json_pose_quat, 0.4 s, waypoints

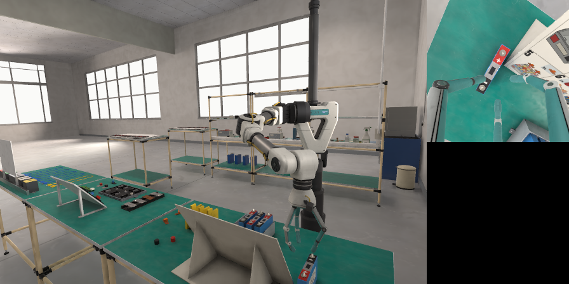R 664 -255 151, 3 -1 -100, -50 -86 -1, 58, tips 0 -36 200, 31 18 200, -31 18 200. Base. Camera 1419 -467 622, -99 -10 -14, -9 99 -4
{"arm": {"position": [0.664, -0.255, 0.151], "rotation": [0.001, -0.965, 0.261, -0.015], "gripper": 0.058, "thumb": [0.000, -0.036, 0.200], "index": [0.031, 0.018, 0.200], "middle": [-0.031, 0.018, 0.200]}, "base": [0.000, 0.000, 0.000]}

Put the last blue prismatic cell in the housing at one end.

{"arm": {"position": [0.683, -0.246, 0.137], "rotation": [0.003, -0.966, 0.260, -0.005], "index": [0.030, 0.018, 0.200]}}
